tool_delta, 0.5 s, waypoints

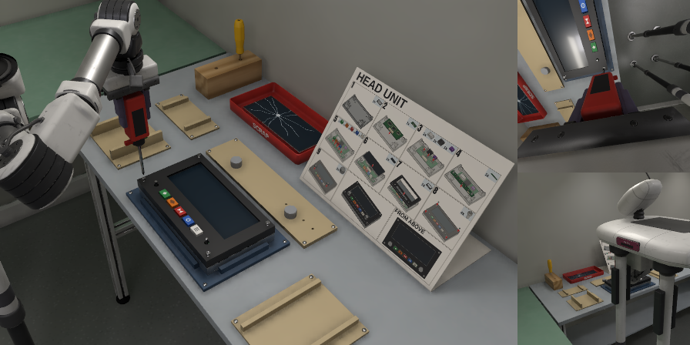R -254 719 1013, 0 100 0, -81 0 -58, 42. Base. Camera 1804, 1 65 76, 100 -1 0

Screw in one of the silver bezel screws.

R498500514500500500490 B500500500
